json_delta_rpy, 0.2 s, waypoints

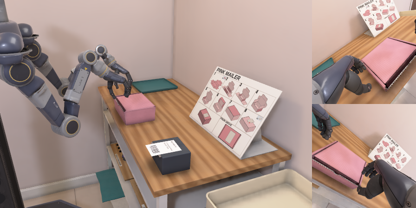R 475 -23 1003, 11 0 -99, 99 1 11, 40, tips 15 19 124, 21 74 126, 4 75 125, -13 76 122, -28 78 109. L 543 206 969, -7 -25 -96, -95 30 -1, 45, tips 15 -16 125, 21 -77 126, 4 -75 125, -12 -77 122, -27 -78 110. Base. Camera 241 -1146 1419, 33 87 -38, 94 -35 0

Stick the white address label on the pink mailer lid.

{"right": {"position": {"x": -11.7, "y": -95.5, "z": 20.0}, "rotation": {"roll": -0.3, "pitch": -9.9, "yaw": -0.5}, "grip": 0.43, "thumb": {"thumb_x": 0.0, "thumb_y": -1.4, "thumb_z": 0.0}, "index": {"index_x": 0.1, "index_y": 0.2, "index_z": 0.0}, "middle": {"middle_x": 0.0, "middle_y": 0.1, "middle_z": 0.0}, "ring": {"ring_x": 0.0, "ring_y": -0.2, "ring_z": 0.0}, "little": {"little_x": 0.0, "little_y": -0.4, "little_z": 0.0}}, "left": {"position": {"x": -6.5, "y": 3.6, "z": 9.8}, "rotation": {"roll": 8.5, "pitch": -0.9, "yaw": -14.9}, "grip": 0.33, "thumb": {"thumb_x": 0.0, "thumb_y": -7.7, "thumb_z": -0.4}, "index": {"index_x": 0.0, "index_y": 7.7, "index_z": -0.5}, "middle": {"middle_x": 0.0, "middle_y": 5.6, "middle_z": 0.0}, "ring": {"ring_x": 0.0, "ring_y": 6.9, "ring_z": 0.0}, "little": {"little_x": -0.2, "little_y": 5.7, "little_z": -0.5}}, "base": {"forward": 0.0, "left": -0.2, "turn_left": 0.0}}
